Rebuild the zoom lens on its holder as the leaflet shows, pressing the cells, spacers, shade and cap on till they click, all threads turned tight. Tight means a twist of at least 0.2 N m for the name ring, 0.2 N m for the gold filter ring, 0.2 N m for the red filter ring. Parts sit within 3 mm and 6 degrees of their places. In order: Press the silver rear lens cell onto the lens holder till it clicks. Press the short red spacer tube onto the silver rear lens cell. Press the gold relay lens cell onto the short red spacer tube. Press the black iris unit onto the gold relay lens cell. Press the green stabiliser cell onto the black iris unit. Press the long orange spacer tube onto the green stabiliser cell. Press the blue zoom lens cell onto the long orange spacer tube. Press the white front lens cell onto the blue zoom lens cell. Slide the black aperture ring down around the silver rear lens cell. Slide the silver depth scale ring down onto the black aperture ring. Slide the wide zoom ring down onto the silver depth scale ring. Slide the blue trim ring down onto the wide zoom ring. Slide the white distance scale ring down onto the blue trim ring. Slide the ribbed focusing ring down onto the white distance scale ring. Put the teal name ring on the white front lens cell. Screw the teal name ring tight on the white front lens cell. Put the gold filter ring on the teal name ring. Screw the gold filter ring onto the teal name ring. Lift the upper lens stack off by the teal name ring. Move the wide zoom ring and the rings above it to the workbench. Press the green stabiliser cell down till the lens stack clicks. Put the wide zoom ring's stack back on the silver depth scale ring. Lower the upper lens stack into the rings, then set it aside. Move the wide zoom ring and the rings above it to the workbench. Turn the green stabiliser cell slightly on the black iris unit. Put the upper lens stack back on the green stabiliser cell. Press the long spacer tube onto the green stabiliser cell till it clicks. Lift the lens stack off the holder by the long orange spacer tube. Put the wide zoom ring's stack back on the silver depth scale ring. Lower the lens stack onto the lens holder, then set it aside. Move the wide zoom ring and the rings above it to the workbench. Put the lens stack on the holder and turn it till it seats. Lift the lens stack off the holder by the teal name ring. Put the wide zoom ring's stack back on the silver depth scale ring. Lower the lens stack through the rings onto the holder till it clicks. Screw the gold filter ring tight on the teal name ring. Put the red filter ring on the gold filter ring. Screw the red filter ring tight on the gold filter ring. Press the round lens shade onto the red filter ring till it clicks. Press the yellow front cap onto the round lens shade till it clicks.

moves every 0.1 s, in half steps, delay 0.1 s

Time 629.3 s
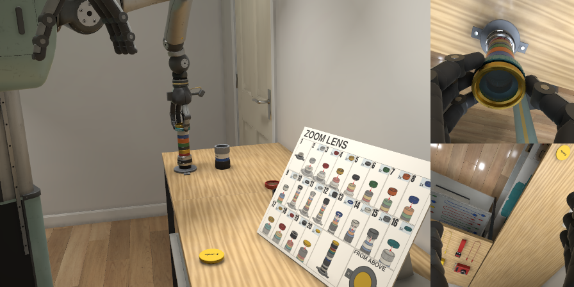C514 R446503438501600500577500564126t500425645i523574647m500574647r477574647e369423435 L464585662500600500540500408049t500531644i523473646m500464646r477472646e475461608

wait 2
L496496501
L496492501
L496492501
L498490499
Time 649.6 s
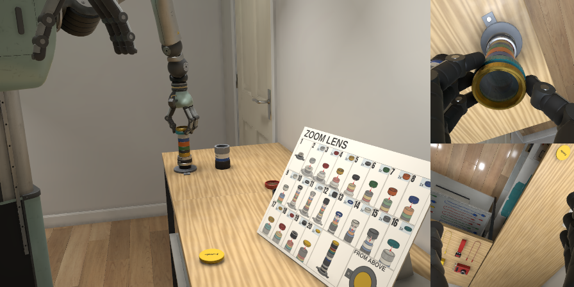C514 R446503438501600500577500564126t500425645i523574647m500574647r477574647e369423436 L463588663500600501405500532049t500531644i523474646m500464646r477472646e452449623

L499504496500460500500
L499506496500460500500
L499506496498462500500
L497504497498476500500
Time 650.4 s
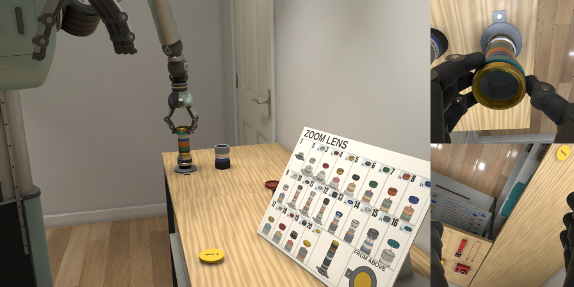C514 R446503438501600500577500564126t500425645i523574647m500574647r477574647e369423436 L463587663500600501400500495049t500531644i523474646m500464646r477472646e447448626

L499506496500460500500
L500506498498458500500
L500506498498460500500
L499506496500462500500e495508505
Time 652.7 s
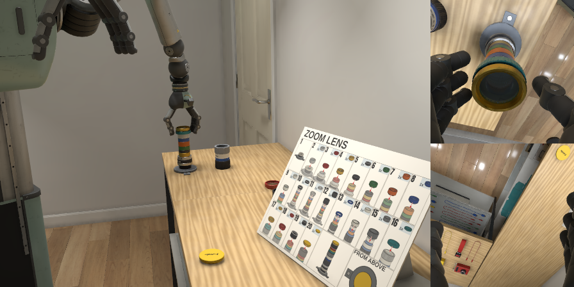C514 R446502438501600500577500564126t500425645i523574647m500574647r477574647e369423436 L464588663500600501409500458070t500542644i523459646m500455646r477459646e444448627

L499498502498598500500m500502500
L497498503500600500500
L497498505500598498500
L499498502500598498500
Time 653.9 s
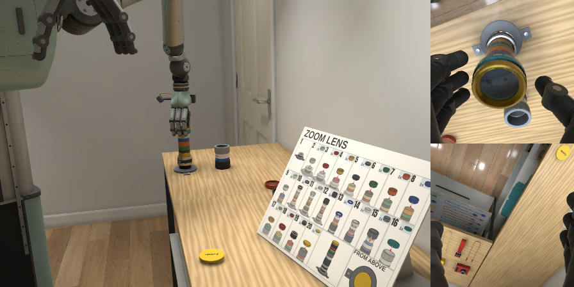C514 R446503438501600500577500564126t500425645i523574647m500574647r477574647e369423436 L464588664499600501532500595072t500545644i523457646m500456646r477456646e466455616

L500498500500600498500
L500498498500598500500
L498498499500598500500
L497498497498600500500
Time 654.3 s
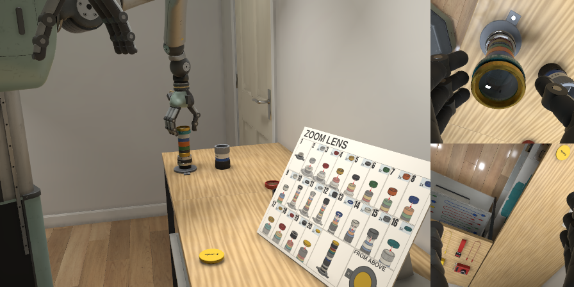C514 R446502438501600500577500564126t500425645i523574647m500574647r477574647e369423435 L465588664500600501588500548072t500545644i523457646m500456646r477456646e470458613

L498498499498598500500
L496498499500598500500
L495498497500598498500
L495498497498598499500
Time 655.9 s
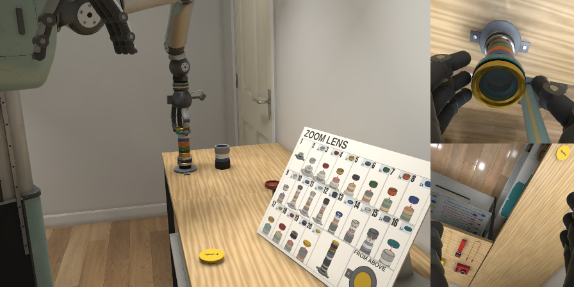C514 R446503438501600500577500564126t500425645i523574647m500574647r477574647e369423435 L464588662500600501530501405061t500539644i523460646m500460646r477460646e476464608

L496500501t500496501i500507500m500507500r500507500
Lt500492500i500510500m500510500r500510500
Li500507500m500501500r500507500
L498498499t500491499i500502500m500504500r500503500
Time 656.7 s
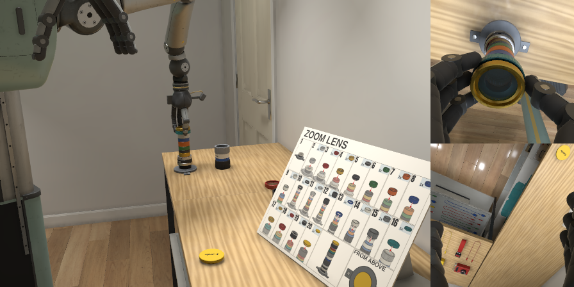C514 R446503438501600500577500564126t500425645i523574647m500574647r477574647e369423435 L464588662500600501531501405051t500531644i523470646m500462647r477471646e476464608

L496498501
L496500501m500523496r500511498
L496504499
hold
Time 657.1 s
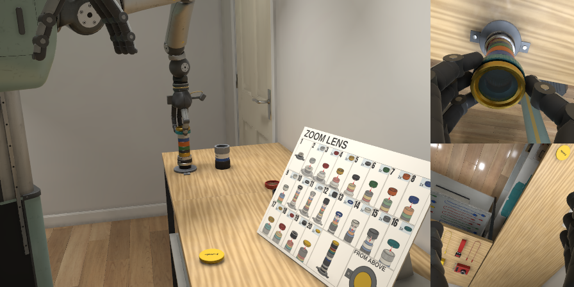C514 R446503438501600500577500564126t500425645i523574647m500574647r477574647e369423435 L464588662500600501531501405050t500531644i523472646m500463646r477472646e476464608

hold
hold
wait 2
L498504499498486500500
L498504500500466500500
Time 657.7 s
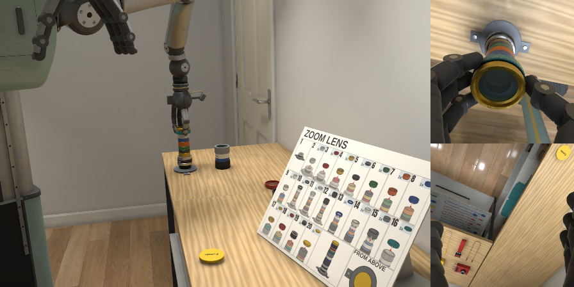C514 R446503438501600500577500564126t500425645i523574647m500574647r477574647e369423436 L464588662500600501531501405050t500531644i523472646m500463647r477472646e476464608

L498504500500440498500
L498502500500422498500
L498502499498432500500i500508499
L498502499498454500500
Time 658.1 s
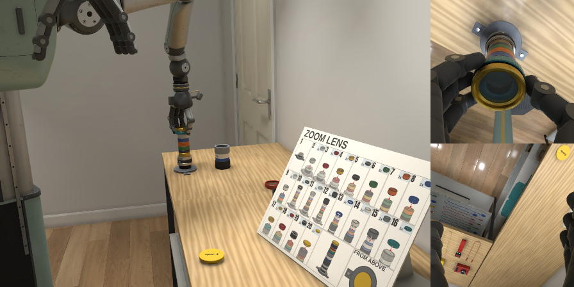C514 R446503438501600500577500564126t500425645i523574647m500574647r477574647e369423436 L464588663500600501566501425050t500531644i523474645m500463647r477471646e475463609

L497502497500464498500
L497502497500468498500
L497502497500468498500
L498502499500464498500
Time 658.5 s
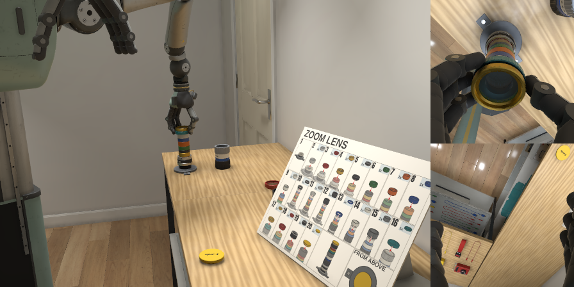C514 R446503438501600500577500564126t500425645i523574647m500574647r477574647e369423436 L464588663500600501585501447050t500531644i523474646m500463647r477471646e475463609

L498502500498442499500e490496511
L498502500498418499500
L498502500500408500500
L498502500500410500500
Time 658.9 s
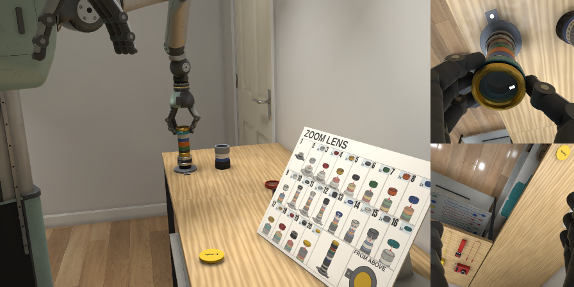C514 R446503438501600500577500564126t500425645i523574647m500574647r477574647e369422435 L465588663500600500599500488050t500531644i523474646m500463647r477471646e473461611

L498502499500430498500
L498502499500452498500
L498502499500474498500
hold
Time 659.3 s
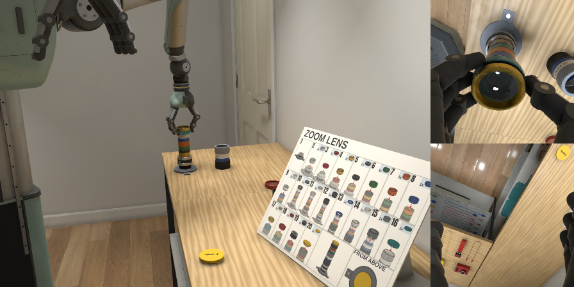C514 R446503438501600500577500564126t500425645i523574647m500574647r477574647e369423435 L464588664500600500592500539050t500531644i523474646m500463647r477471646e471460612

hold
L498506499
L498508499
hold
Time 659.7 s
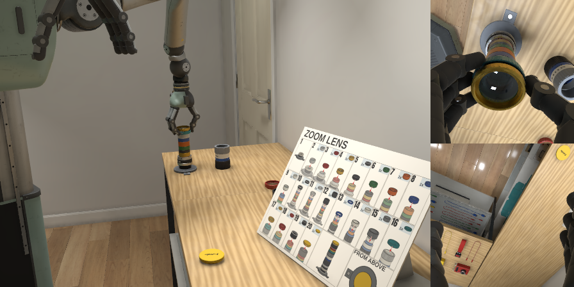C514 R446503438501600500577500564126t500425645i523574647m500574647r477574647e369423435 L464588664500600500591500542050t500531644i523474646m500463647r477471646e471460612

hold
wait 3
L497510497
L497514497
hold
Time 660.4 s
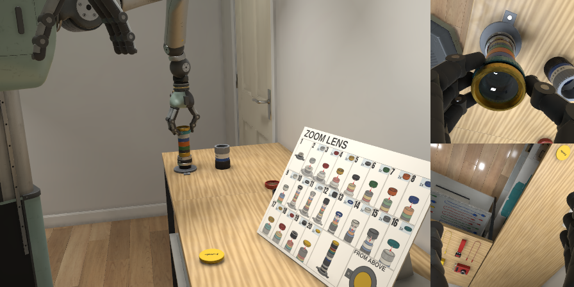C514 R446503438501600500577500564126t500425645i523574647m500574647r477574647e369423435 L464588664500600501591500542050t500531644i523474646m500463647r477471646e471460612

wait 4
L497516495
L497518495
Lt500475492i500509498m500518497
hold
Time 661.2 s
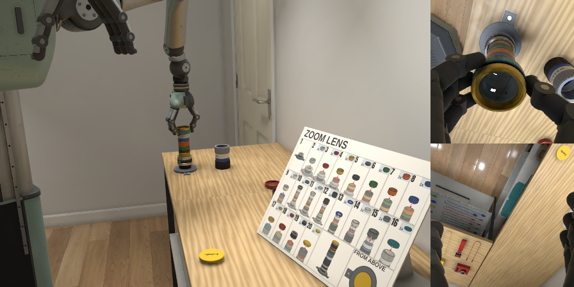C514 R446503437501600500577500564126t500425645i523574647m500574647r477574647e369423436 L464589664500600501591500542050t500531644i523474646m500463646r477472646e471461613

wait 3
L497512497
L498506499
L500502498
L500498498
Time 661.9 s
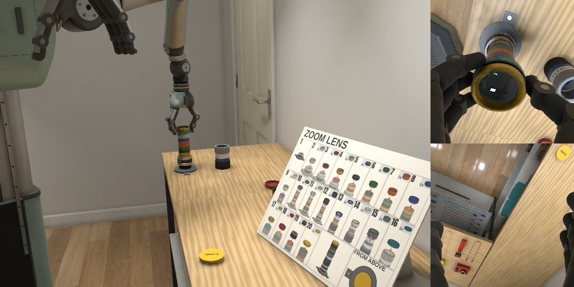C514 R446503438501600500577500564126t500425645i523574647m500574647r477574647e369423436 L464588664500600500591500542050t500531644i523474646m500463647r477471646e471461613

L498494499
L498488499
hold
L496492501
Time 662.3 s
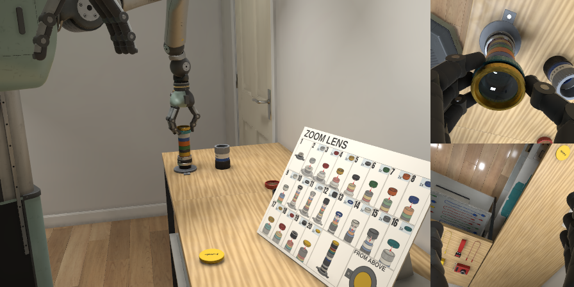C514 R446502438500600500577500564126t500425645i523574647m500574647r477574647e369423435 L465587664500600500591500542050t500530644i523474646m500463647r477471646e471459612

hold
hold
hold
hold
L496498499
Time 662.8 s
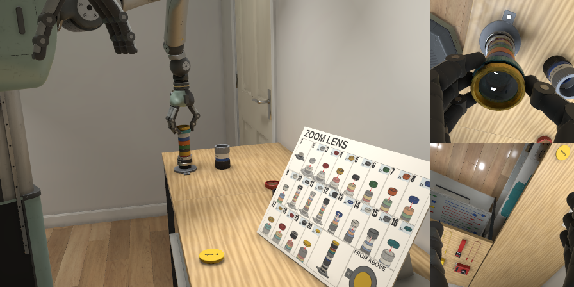C514 R446502438501600500577500564126t500425645i523574647m500574647r477574647e369422435 L465587664500600500591500542050t500530644i523474646m500463647r477471646e471459612

L495500497
hold
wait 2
L496500499
L496504499
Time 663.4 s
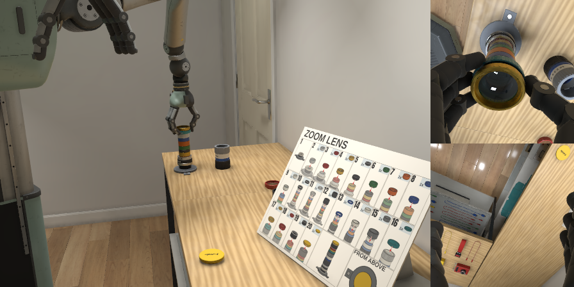C514 R446502438501600500577500564126t500425645i523574647m500574647r477574647e369422435 L464588664500600500591500542050t500530644i523474646m500463647r477471646e471459612

hold
L498502499
hold
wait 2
L498506499
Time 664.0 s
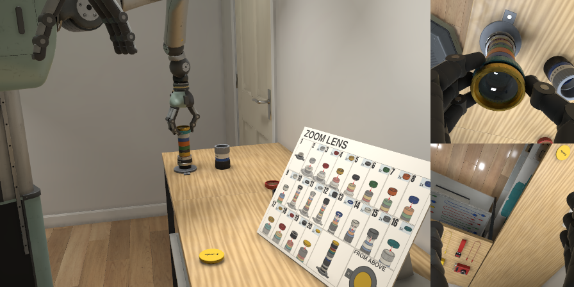C514 R446503438501600500577500564126t500425645i523574647m500574647r477574647e369423435 L464588664500600500591500542050t500530644i523474646m500463647r477471646e471460612

L497508497
hold
hold
L498508499
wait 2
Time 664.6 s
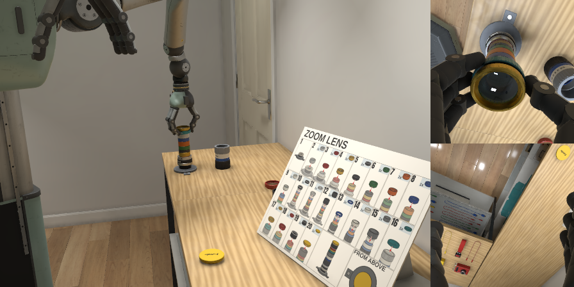C514 R446503438501600500577500564126t500425645i523574647m500574647r477574647e369423435 L464588664500600501591500542050t500530644i523474646m500463647r477471646e471460612

L497510497
L497512497
L497512497
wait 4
L497514497
L497516495
hold
L499516496
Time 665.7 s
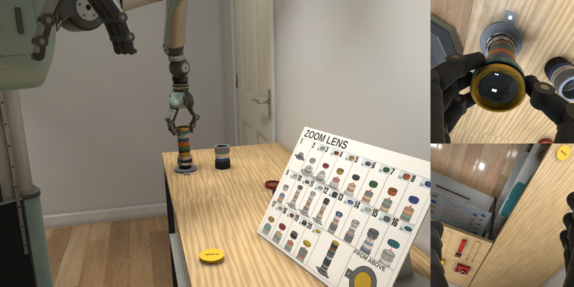C514 R446503438501600500577500564126t500425645i523574647m500574647r477574647e369423436 L464589664500600501591500542050t500530644i523474646m500463647r477471646e471461613

hold
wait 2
L499518494
L499520494
hold
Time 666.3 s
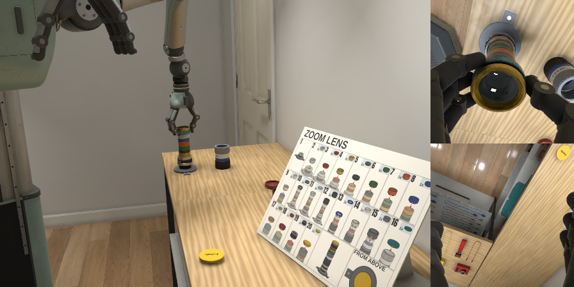C514 R446503438501600500577500564126t500425645i523574647m500574647r477574647e369423436 L464589664500600501591500542050t500531644i523474646m500463646r477471646e471461613

hold
hold
L497516495
hold
hold
hold
L499514496
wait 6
L500512498
hold
hold
hold
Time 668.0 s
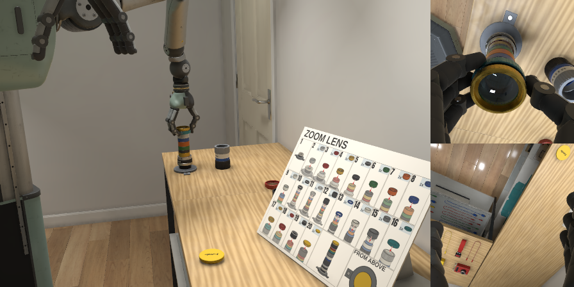C514 R446503438501600500577500564126t500425645i523574647m500574647r477574647e369423436 L464589664500600500591500542050t500530644i523475646m500463646r477471646e471461613

hold
hold
L498510499
L498506499
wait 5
L498506499
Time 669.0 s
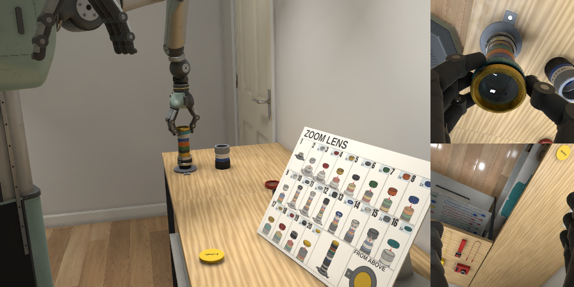C514 R446502438501600500577500564126t500425645i523574647m500574647r477574647e369422436 L464589664500600500591500542050t500530644i523474646m500463647r477471646e471461613

L498504499
hold
L498504499
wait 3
L498502499t500487497i500504499m500510499r500506499
L498500499t500499500i500501500m500501500r500501500
Lt500501500i500499500m500499500r500499500
hold
Lt500500499i500499500m500499500r500499500
Lt500501500i500498500m500499500r500499500
Lt500505500i500494500m500495500r500495500
Lt500510500i500486500m500492500r500489500
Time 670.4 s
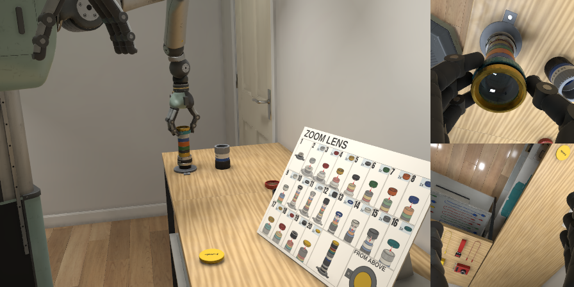C514 R446502438501600500577500564126t500425645i523574647m500574647r477574647e369422435 L464589664500600500591500542055t500533644i523472646m500461647r477469646e471461613

Li500485500m500494500r500490500
Lt500506501i500491501m500497500r500494500
Li500497501m500501500
Lt500502501i500499501m500499500r500498501
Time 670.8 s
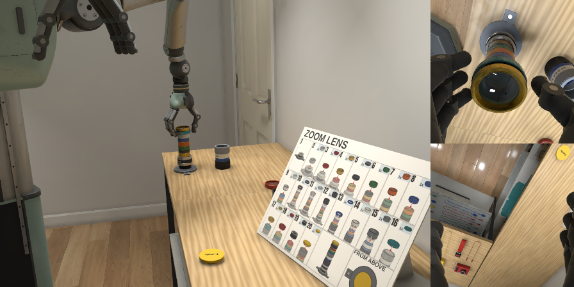C514 R446502438501600500577500564126t500425645i523574647m500574647r477574647e369422435 L464589664500600500591500542069t500542644i523459646m500455647r477460646e471461613

Lt500504500i500497500m500497500r500495500
Lt500504500m500498500r500496500
Lm500499500
Lm500501500
L498494499m500502500
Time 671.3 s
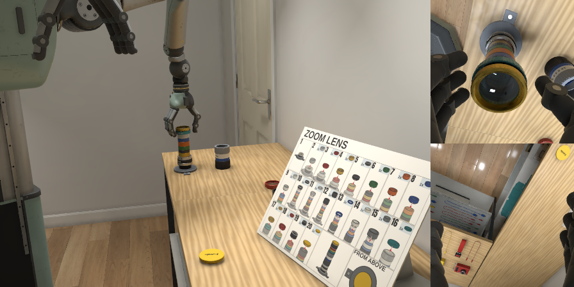C514 R446502438501600500577500564126t500425645i523574647m500574647r477574647e369422435 L464589664500600500591500542075t500546645i523456647m500453647r477455647e471461613

L499490496
L499492496
hold
hold
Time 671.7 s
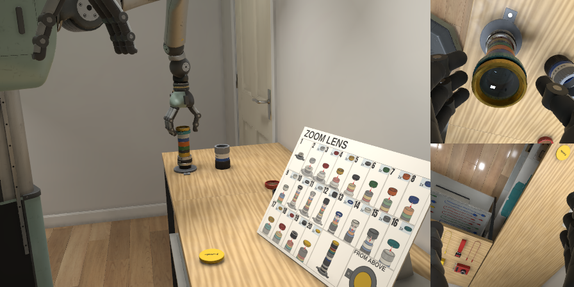C514 R446503438501600500577500564126t500425645i523574647m500574647r477574647e369422435 L465588663500600500591500542074t500546645i523455647m500455647r477455647e471459612

hold
L498498500500540500500
L498498499500580500500
L497500497498598500500
L497500497498602500500
